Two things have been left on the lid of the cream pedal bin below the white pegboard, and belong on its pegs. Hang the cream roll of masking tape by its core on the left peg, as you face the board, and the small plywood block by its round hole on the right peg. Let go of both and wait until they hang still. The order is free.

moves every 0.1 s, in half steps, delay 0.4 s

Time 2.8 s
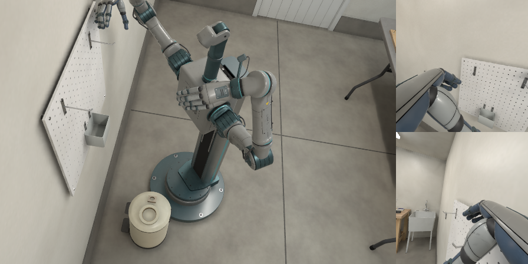C556 R456730515519568429444448436093t515490622i521603619m504605623r487605619l472601598e477785607 L526719435447569549578518560093t515510622i521397619m504395623r487394619l472398598e594774410

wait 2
Li501500500r500508502l500502501
Li502500500m501500500r500536501l501519507
Li502500500m502500500r501558485l504543503
Lr503559464l508560482
Lr504537462l509547467
Lr503515473l506524471
Ll503506488
Lr500501495l502501498
Rm500499500 Ll501501497
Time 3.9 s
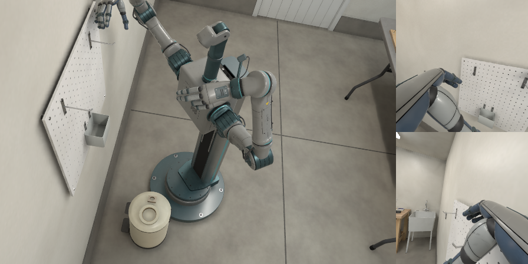C556 R456730515519568429444448436093t515490622i521603619m504605623r487605619l472601598e477785607 L526719435447569549578518560093t515510622i523397619m506395623r490461598l477454595e594774410

Ri498500500m500485501r500493502l500498501
Ri496500500m500461494r500464501l501481507 Lr500500498
Ri495500500m501443477r501442485l504457503
Rm502450466r503440464l509440482
Rm502472471r504463462l509453467
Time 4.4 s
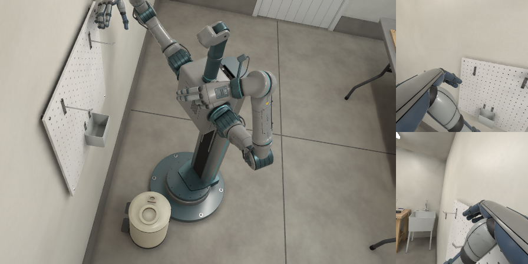C556 R456730515519568429444448436093t515490622i520603619m504595624r487600621l472600599e477785607 L526719435447569549578518560093t515510622i523397619m506395623r491468579l481468571e594774410

Rr503485473
Rm501497494l502495488
Rt500501500i500499500r500499495l502498494 Lt500499500i500501500m500501500
Rt500512500i499489503r500500497 L500506500496502501500t500488500i500511503m500512500
Rt500512500i499490503 L498518498492508502500
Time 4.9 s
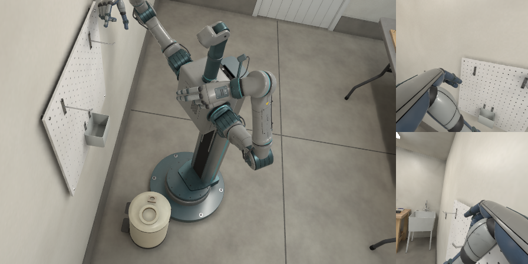C556 R456730515519568429444448436065t515490622i516603619m506537588r491532582l481534575e477785607 L526719435447569549578518560093t515510622i523397619m506395623r491468578l481468571e594774410

Rt500511500 L495532497487514505500t500489500m500511500
Rt500512500i500490502 L495544495481518506500t500488500i500513502m500512500
R506506491500498500500t500505500i500499500 L495552493477522506500t500489500i500518501m500512500
R517516482500494500500t501513499i501487501m500499497r500499497l501500498e493506497 L493558493475524507500t500491500m500512500
R529528470502490500500t500500499i500495501m499500500r500499500l501500500e489512496 L493560495475524507500t500494500m500507500
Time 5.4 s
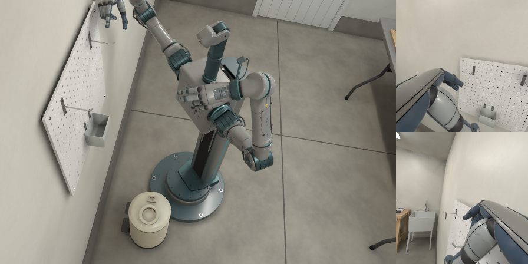C556 R456730515519568429444448436046t515503622i515593621m507536587r491532578l482532571e477785607 L526724434449571548582524552074t515497622i523408622m506408623r491468578l481468571e595777408

R539536458502486500500t500499500i500495501l500500501 L491562496475524507500t500495500m500505500
R547542448502484500500t499498500r500500501 L491562494475524509500t500495500m500504500
R553548445502482500500 L493564493475526507500t500499499i500503500m500504499r500501499l501500499
R553550445502480500500t500503500i500498500m501500500 L493564493475524507500t501484496i499511499m500512497r500501496l501500497
R552552443502480500500t501518498i501480499m501499497r500499497l501500498 L491566496475524507500t500498500i500499500m501500500r500501500l501500500
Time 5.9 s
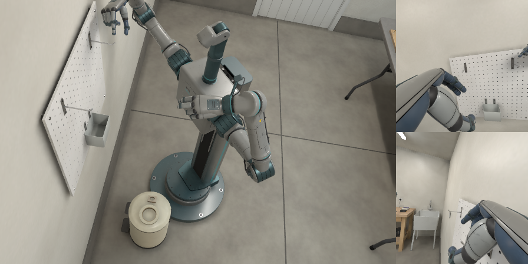C556 R462735509524569431448449431034t515510622i515583623m506536586r492531578l482532570e476787607 L524738433453578541588538528047t515485622i523425623m506422623r491468578l481468571e601790404

R552554443502482502500t500501500i499501500m501500500r500500499l501501500 L491568496475524507500t500498500i500499500m500501500
R552556443504482501500m500500501 L491572494473526507500t499505501i501494500m500494501r500500502
R553556445504482499500i499511500 L493572493475526507500
R551558445502484500500l500500501 L493574493475524507500
R551558445502484500500 L491578494475524507500
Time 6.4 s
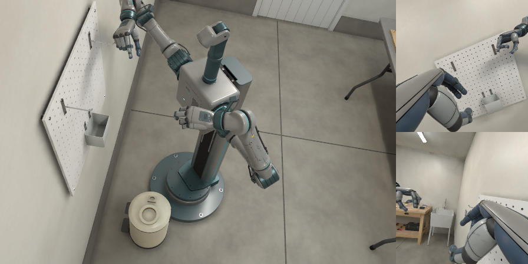C556 R477749494535570438462450422019t515520621i516572623m507536585r492531577l482532569e474788606 L521757431455584532588548497035t515477621i523428623m506428622r491469578l482468570e610802405

R549560446502484502500 L491580494475524507500
R549562446502484502500 L490584492473524509500
R547562446502484502500 L490586492473524509500
R547566448502486502500 L490590492473526507500e528516519
R545568451502486502500 L488596492475526507500
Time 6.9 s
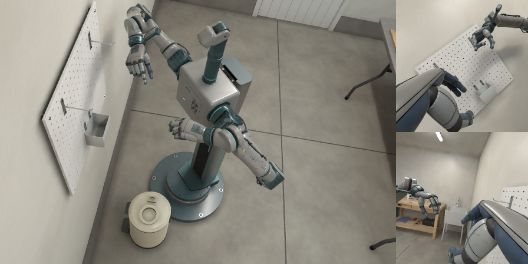C556 R491765479544572447475453416032t515512622i515583623m507536587r492531578l482532570e471786601 L519778429456587521580549466040t515479621i524425623m506425622r491469578l482468570e618810409

R544570453504488499500 L488598492475524507500
R540572454504488499500 L488600492475524507500
R538574456502490502500 L488602490475522507500
R536576456502490502500e480494447 L488604490477520506500
R535578461502492502500e481496445 L490602492479520506500
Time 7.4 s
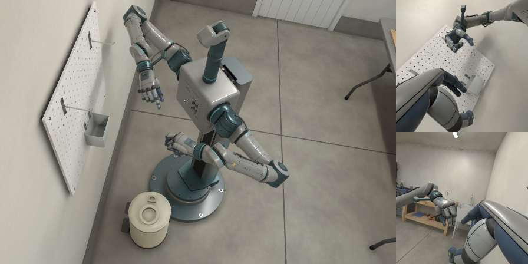C556 R505786464550575456488456411032t515512622i515583623m507536587r492531578l482532570e466781590 L516806426452587510563542435040t515479621i524425623m506425622r491469578l482468570e625815414

R532582463504492501500e486492446 L488604492479518506500
R526582466504494501500 L488602490481516506500
R523586469503496504500 L490602490483516505500
R519588474503496504500 L490602490485516505500
R514590479504498501500 L488602490485514505500
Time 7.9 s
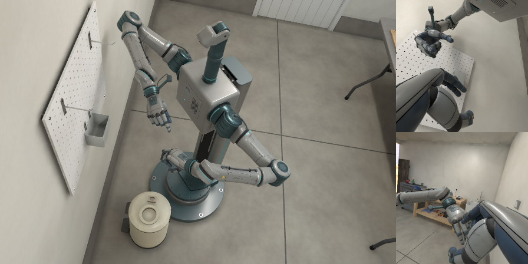C556 R514805454553576463496458409032t515512622i515583623m507536587r492531578l482532570e461779576 L512832424448586502549531418040t515479621i524425623m506425622r491469578l482468570e627818417

R507592484504500501500 L488602490487510505500
R502590487503502504500 L488602492488510502500
R498584492503502504500 L490598492490508502500
R493578497504504501500 L490592492493506503500
R492564502504504501500 L490572492494504503500
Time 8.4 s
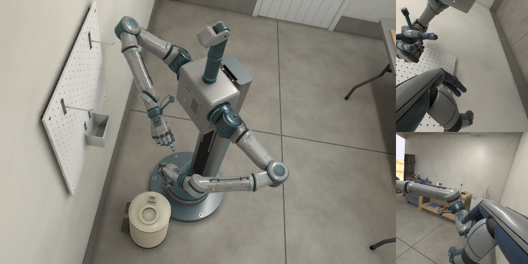C556 R519829448552579467500462408032t515512622i515583623m507536587r492531578l482532570e461774560 L509860421444583497536521409040t515479621i524425623m506425622r491469578l482468570e625818414

R494546501 L493552495494504501500
R496528501500502502500 L498530498
hold
R500502502
hold
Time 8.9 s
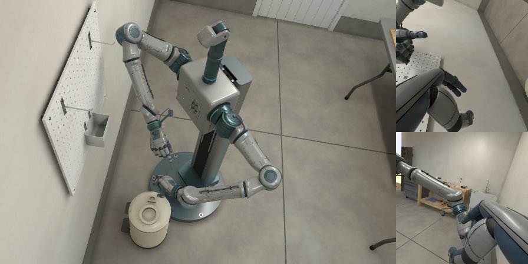C556 R518848447551580468498464407032t515512622i515583623m507536587r492531578l482532570e464771548 L506882419443582495530515406040t515479621i524425623m506425622r491469578l482468570e617817409

hold
R500502500 L500502500
R500506500e504502497 L500508500e498504498
R500514500e504512499 L500516500e498514498
R500522498e502522500 L500522500e500524500
R500530500e500530500 L500528500e500532500
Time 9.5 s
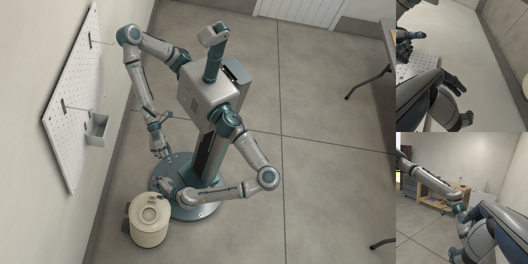C556 R517850447550580468498464407032t515512622i515583623m507536587r492531578l482532570e464771547 L506884419443582495530515406040t515479621i524425623m506425622r491469578l482468570e617817408

R500536500e500536500 L500536500e500536500
R500542500e500542498 L500544500e498540498
R500548500e499544494 L500548500e495540497
R500546500e499542494 L500546498e498538498
R500540500e502538498 L500540498e498538498
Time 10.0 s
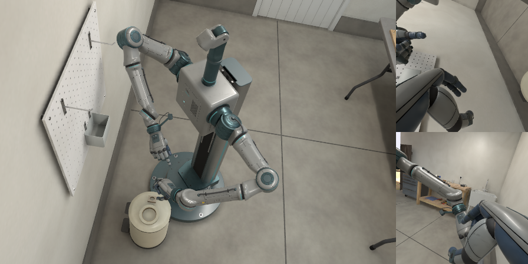C556 R517857447550580468498464407032t515512622i515583623m507536587r492531578l482532570e465777547 L506891419443582495530515406040t515479621i524425623m506425622r491469578l482468570e617823408

R500540500e502538500 L500538500e500540500
R500542500e500542500 L500542502e500542500
R500542500e500542500 L500542500e500542500
R500542500e500542500 L500542500e500542500
R500542500e500542500 L500542500e500542500
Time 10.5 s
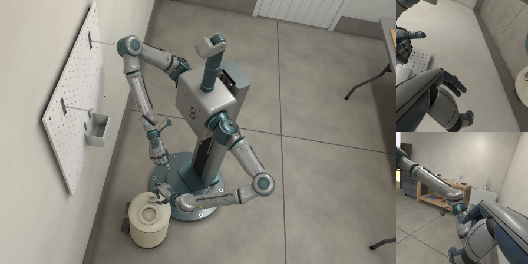C556 R517868447550580468498464407032t515512622i515583623m507536587r492531578l482532570e465788546 L506902418443582495530515406040t515479621i524425623m506425622r491469578l482468570e616834408

R500542500e500542500 L500542500e500542500
R500540500e500540500 L500540500e500542500
R500538500e500540500 L500538500e500540500
R500538500e500538502 L500538500e500538500
R500542500e500542500 L500542500e500540500
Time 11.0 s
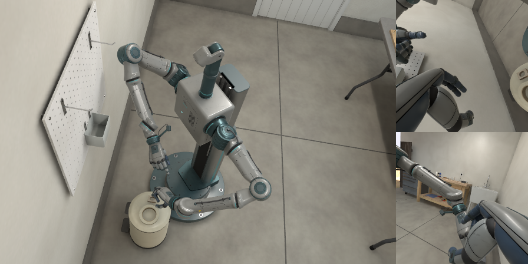C556 R517880447550580468498464407032t515512622i515583623m507536587r492531578l482532570e464800546 L506914419443582495530515406040t515479621i524425623m506425622r491469578l482468570e616846408

R500542500e500542500 L500542500e500542500
R500540500e500540502 L500538498e500542500
R500540500e500540500 L500542500e500542500
R500540500e500540500 L500542500e500542500
R500540500e500540500 L500538500e500540500
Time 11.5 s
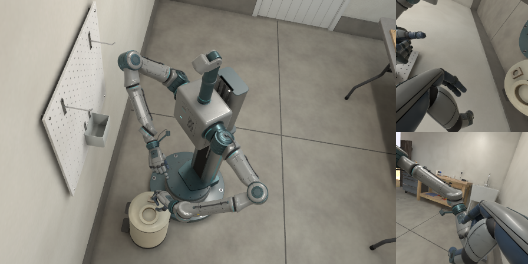C556 R517891447550580468498464407032t515512622i515583623m507536587r492531578l482532570e464811546 L506925419443582495530515406040t515479621i524425623m506425622r491469578l482468570e616857408

R500542500e500540500 L500540500e500540500
R500540500e500540500 L500540500e500542500
R500540500e500540500 L500542500e500540500
R500538500e500540502 L500540500e500540500
R500540500e500540502 L500540500e500540500
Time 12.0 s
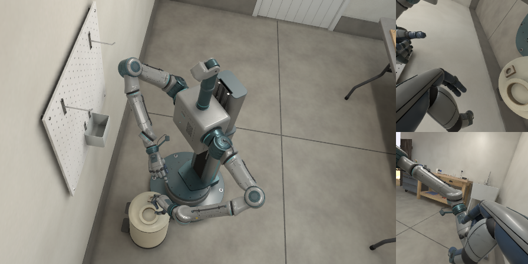C556 R517903447550580468498464407032t515512622i515583623m507536587r492531578l482532570e464822546 L506937419443582495530515406040t515479621i524425623m506425622r491469578l482468570e616868408

R500544500e500542500 L500542500e500542500
R500542500e500542500 L500542500e500544500
R500540500e500542500 L500540500e500542500
R500540500e500540500 L500540500e500540500
R500540500e500540500 L500540500e500540500
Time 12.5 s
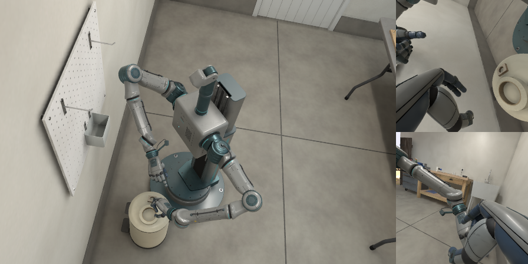C556 R517914447550580468498464407032t515512622i515583623m507536587r492531578l482532570e465833546 L506948419443582495530515406040t515479621i524425623m506425622r491469578l482468570e616879408

R500542500e500540500 L500542500e500542500
R500540500e500540500 L500542500e500542500
R500538500e500540502 L500538500e500540500
R500534500e501538506 L500532500e502540502
R500528500e502536508 L502528500e505540503
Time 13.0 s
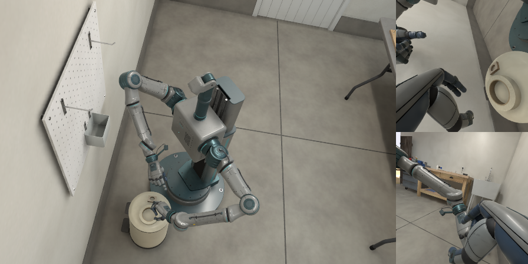C556 R517924447550580468498464407032t515512622i515583623m507536587r492531578l482532570e465844546 L506958419443582495530515406040t515479621i524425623m506425622r491469578l482468570e616890408

R500518500e501526504 L500520500e502528502
R500512500e500514500 L500512500e500514500
hold
hold
hold
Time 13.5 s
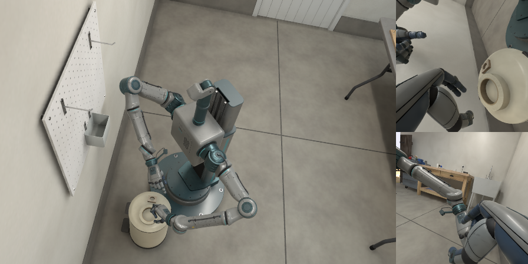C556 R517933447550581468498464407032t515512622i515583623m507536587r492531578l482532570e465854547 L506967418443582495530515406040t515479621i524425623m506425622r491469578l482468570e617900408

L498504500
L496520501504500499500
L494538499508500500500
L491554498510500500500
L489564498512500500500
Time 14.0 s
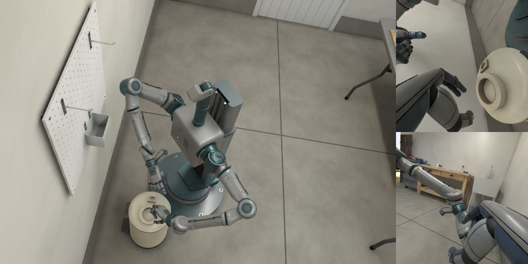C556 R517934447550580468498464407032t515512622i515583623m507536587r492531578l482532570e465854547 L506968418443582495530515406040t515479621i524425623m506425622r491469578l482468570e616901408

L491566498512500500500
L491562498512500500500
L494552501
L499542504502500500500t500494500i500504500m500505500
L501532504t500488500i500510500m500511500
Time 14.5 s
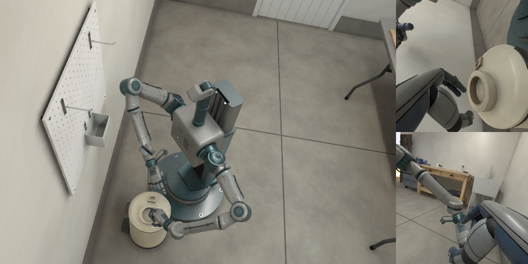C556 R517934447550581468498464407032t515512622i515583623m507536587r492531578l482532570e465854547 L504984418443582504529525408040t515479621i524425623m506425622r491469578l482468570e605900402

L500526502i500510500m500511500
R500500500 L500514500t500501500i500504500m500499500
L500504502500500500500t501495498i499502499m500502499r500500498l501500499
Lt502487496i499505499m500507498r500501496l501501497
Lt502478492i499509498m500512496r500501496l502501496
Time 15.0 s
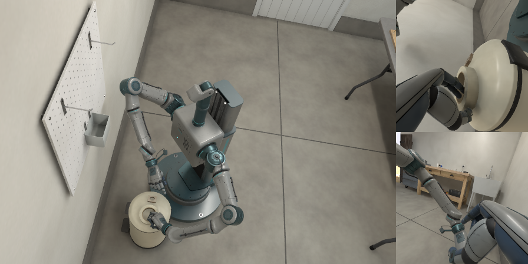C556 R517934447550581468498464407032t515512622i515583623m507536587r492531578l482532570e465854547 L503994419443582506530527408022t515470622i524433623m506434623r491469578l482468570e597902400

Li499508498r500501496l502501496
Lm499510496r500501496l502500496
Lr500501496l501501496
R500502500 L500496500r500501496l501501496
R495516505502502500500 L499480496r500501496l501500496
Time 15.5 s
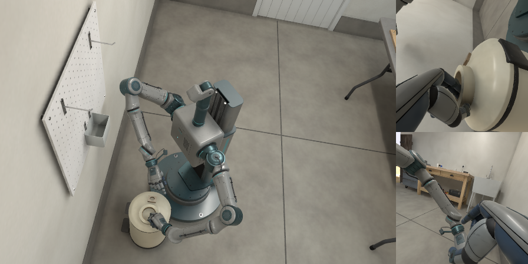C556 R517934447550580468498464407032t515512622i515583623m507536587r492531578l482532570e465854547 L503994419443582506530527408013t516465620i523438622m507436622r492470575l483469566e597902400

R488534510504502501500 L499462494r500501496
R479556516507504503500 L496444489t502483493r500501496l500500498
R471570520509506504500 L492432481r500501496l500500498
R468580523509506504500 L485424472
R466586525509506506500 L477418464
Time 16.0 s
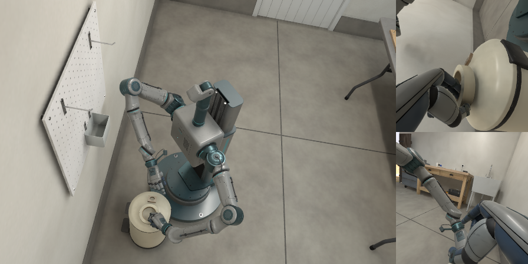C556 R516939448549581469497466406032t515512622i515583623m507536587r492531578l482532570e464855546 L503989418443582506530527408013t516465620i523438622m506437622r492472569l484470559e599901400

R466590525511506506500 L469416455r500499498l500499499
R466588523511506506500 L468416451
R468580523509506504500 L469422455
R472572522509506504500 L472428459r500499497
R479554516507504505500 L480444469
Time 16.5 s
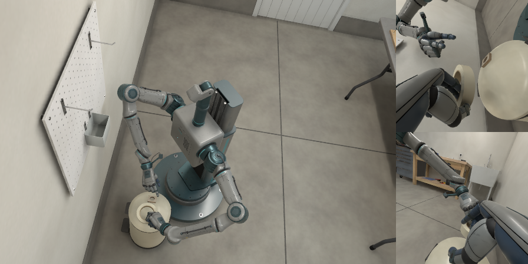C556 R507960454544586473493474404032t515512622i515583623m507536587r492531578l482532570e462862540 L498969410443582506530527408013t516465620i523438622m506437622r492472566l483470557e604898402

R485536509505502503500 L488464478
R493518503502502502500 L492482489
hold
hold
hold
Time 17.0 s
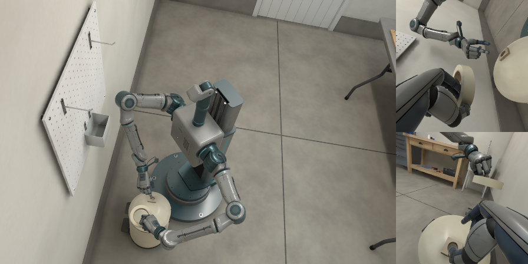C556 R501977459541589478490480403032t515512622i515583623m507536587r492531578l482532570e459870535 L492952400443582506530527408013t516465620i523438622m506437622r492471564l483469556e600894400

R502516498
R505532495
R507546493500500502500
R504552489
R504550489 L500498500
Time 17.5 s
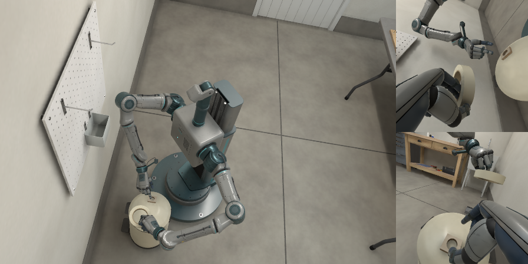C556 R500979459540589478489481403032t515512622i515583623m507536587r492531578l482532570e459871534 L492952400443582506529527408013t516465620i523438622m506437622r492471564l483469556e600894400

R502542491500498500500t500504500i500496500
R501532494i500492500
R501522496i500497500
R500512498t500502500i500498500
Ri500497500
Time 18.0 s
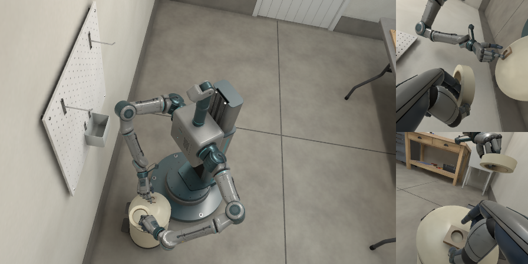C556 R501992456540589478490481402031t515513622i515582623m507536587r492531578l482532570e459882527 L492952400443582506530527408013t516465620i523438622m506437622r492471564l483469556e600894400

Rt499502501i500497500
Rt498503500i500496500m500500499
Rt499510499i501490499m500499497r500499497l501500498
Rt500517497i502484497m500498496r500499496l502499496
Rt500521496i502481496m500498496r500499496
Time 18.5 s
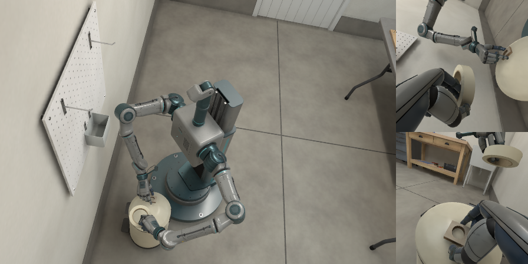C556 R501994456540589479490482402025t517516621i515575623m507536587r492531578l482532570e459884526 L492952400443582506530527408013t516465620i523438622m506437622r492471564l483469556e600894400

Rm500498496r500499496l502499496
R502502500m500498496r500499496l502499496
R502488502i502485497m500499496r500499496l501499496
R505466505t500518496m500499496r500499496l501499496 Lt501483493
R511440506500502500500m500499496r500499496
